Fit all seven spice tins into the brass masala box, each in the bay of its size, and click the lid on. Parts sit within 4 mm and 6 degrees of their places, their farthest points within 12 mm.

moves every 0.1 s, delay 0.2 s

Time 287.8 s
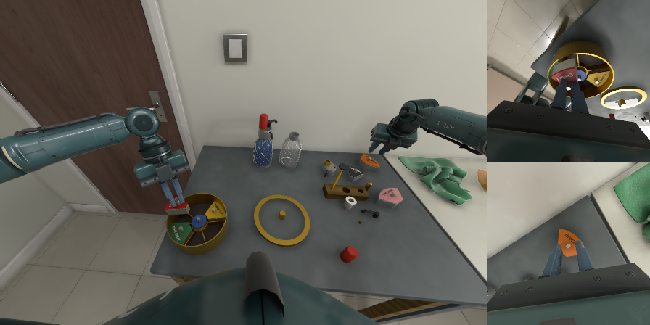C542 R624607375515593535592500461026e606541282 L453599311519593468585500552010e381548284

hold
hold
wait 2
R498505500 L501502499
R496511500 L502505498
R496517500 L501510499
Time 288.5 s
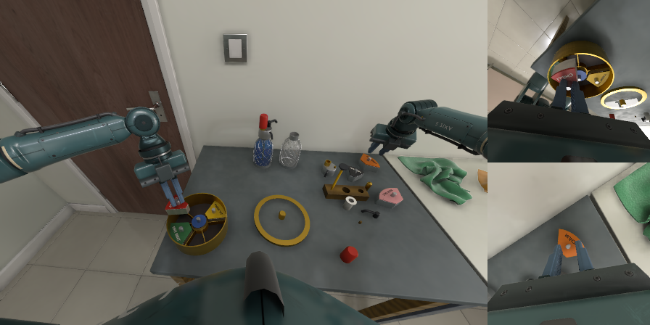C542 R624607375515593534592500460026e606541282 L453599311520593468585500552010e381548284

R498519500 L499515500
R499516500 L498519501
R499511500500500500474 L498519501
R500505500 L499516500
L500513500
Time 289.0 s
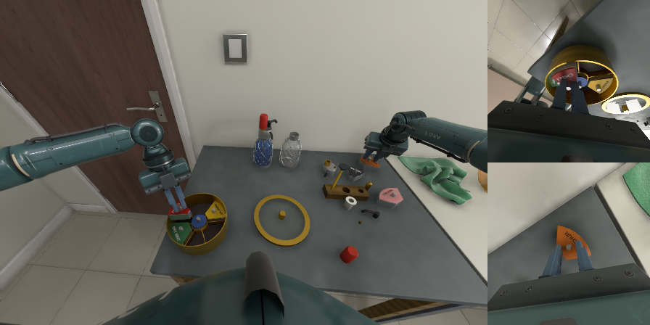C542 R622615374515593534592500460026e605545283 L453606310519593468585500552010e381551284

L500511500
L500511500
L500510500
L500508500
L500504500
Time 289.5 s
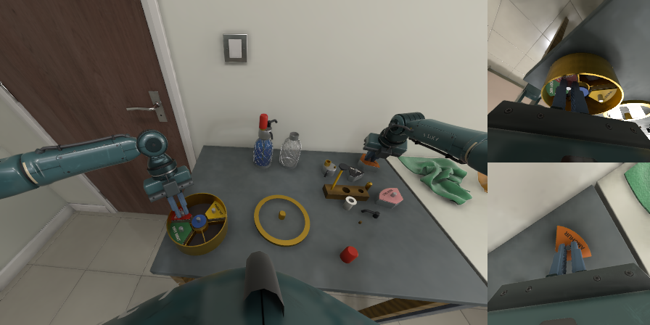C542 R623616375515593534592500460010e604546283 L453613310520593468585500552010e382554284

hold
hold
R500496500 L500500500500500500513
R499490500500501500500
R496479500500503500500 L500496500
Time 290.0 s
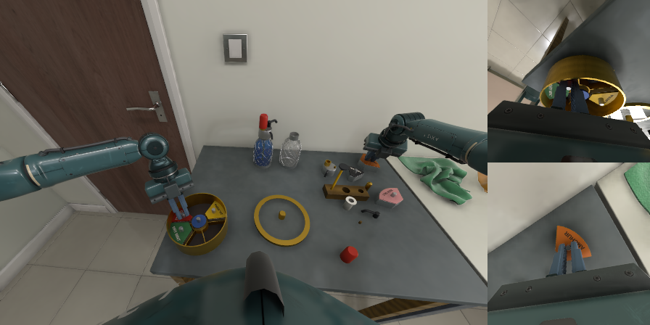C542 R623616375515593534592500460010e604546283 L453615310520593468585500552011e382554284

R491471499500505500500e504479497 L499490501501500501500e500499500
R481466498500506500500 L496482502503500502500e497489499
R470466497500505500500 L491476505505500503500
R460472497500505500500 L481472512506500503500
R453480496500506500500 L471472517506500503503
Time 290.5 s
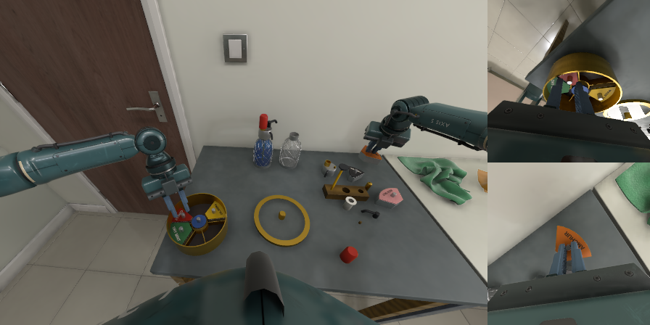C542 R616603374517593533588500453010e606538282 L452609311518594471586500552023e381553283

R449487494499506500500 L464472521506500504500
R449491491499505500500 L462473522505500504500
R450494489500505500500 L462474522505500504500
R450496487500506500500 L462474522506500504500
R450497483500506500500e488489507 L463474522506500504500
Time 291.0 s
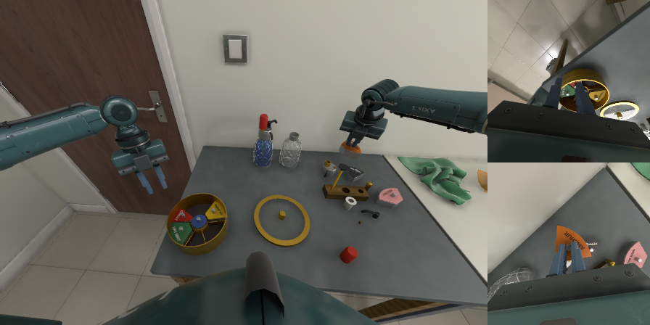C542 R591595371521593531583500445010e604529283 L435595321512597481585500552026e376545278

R451498481500506500500e487487506 L464475521505500503500
R453498478500505500500 L467480519505500503500
R454498476500505500500 L471485517506500504500
R454499474500506500500 L477493514506500504500
R455499473500506500500 L483502510506500504500
